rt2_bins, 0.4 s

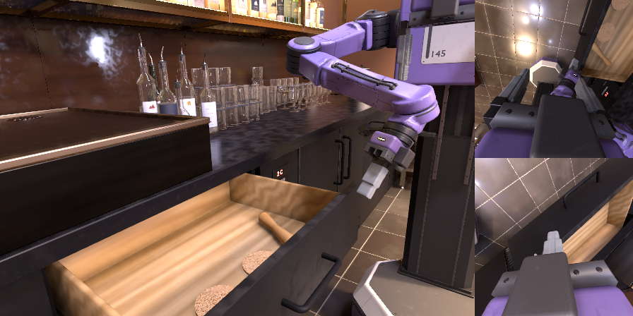R 504 -119 808, 46 -29 -84, 82 -22 53, 0. L 538 -10 1054, 0 0 -100, 0 -100 0, 94. Camera 1139 52 1071, -74 -61 -28, -63 78 -5

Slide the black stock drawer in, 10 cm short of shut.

0 128 119 100 120 116 132 255 128 128 128 128 128 128 0
